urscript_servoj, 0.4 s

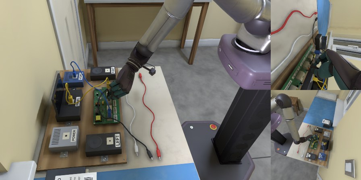R joints -20 64 -31 105 -54 -70 -32, 604 84 73, 77 5 -63, -8 100 -2, 1, tips 16 36 125, 16 58 125, 7 45 62, -10 43 55, -22 42 51. Torso joints 709. Base. Camera 545 690 656, -5 -74 -68, -100 4 3
servoj([-0.3567, 1.1166, -0.5467, 1.8241, -0.9355, -1.2161, -0.5586])
rq_move(253)
set_thumb([0.016, 0.036, 0.125])
set_index([0.016, 0.058, 0.125])
set_middle([0.007, 0.045, 0.062])
set_ring([-0.010, 0.043, 0.055])
set_little([-0.022, 0.042, 0.051])
set_torso([0.709])
set_base([0.000, 0.000, 0.0000])

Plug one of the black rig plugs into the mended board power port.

servoj([-0.3486, 1.1330, -0.5391, 1.8142, -0.9314, -1.2225, -0.5605])
rq_move(255)
set_thumb([0.016, 0.048, 0.121])
set_index([0.018, 0.046, 0.121])
set_middle([0.006, 0.045, 0.063])
set_ring([-0.010, 0.043, 0.056])
set_little([-0.021, 0.041, 0.051])
